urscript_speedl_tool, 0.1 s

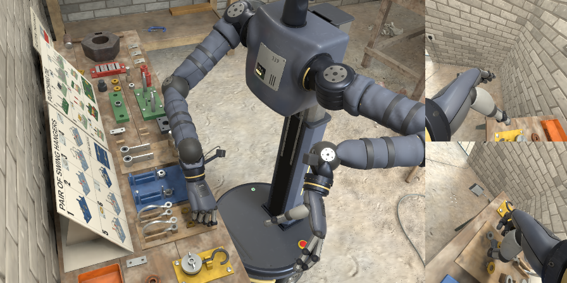R 1 1004 712, -13 99 -8, 52 0 -86, 16, tips 18 25 107, 17 68 108, 6 44 74, -10 40 66, -21 39 59. L 182 778 488, -73 61 -31, -49 -15 86, 96, tips 15 12 123, 21 -106 124, 4 -106 125, -13 -107 122, -28 -104 102. Base. Camera 1025, 2 69 72, 100 -3 0

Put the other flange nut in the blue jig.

speedl(in_tool([0.009, 0.001, 0.060, 0.02, 0.00, 0.08]), a=5) # right
rq_move(208) # right
set_thumb([-0.010, -0.011, -0.010]) # right
set_index([0.001, 0.010, -0.005]) # right
set_middle([0.000, 0.000, 0.000]) # right
set_ring([0.000, 0.000, 0.000]) # right
set_little([0.000, 0.000, 0.000]) # right
speedl(in_tool([0.000, 0.000, 0.000, 0.00, 0.00, 0.00]), a=5) # left
rq_move(0) # left
set_thumb([0.000, 0.000, 0.000]) # left
set_index([0.000, 0.000, 0.000]) # left
set_middle([0.000, 0.000, 0.000]) # left
set_ring([0.000, 0.000, 0.000]) # left
set_little([0.000, 0.000, 0.000]) # left
set_base([0.000, 0.000, 0.00])
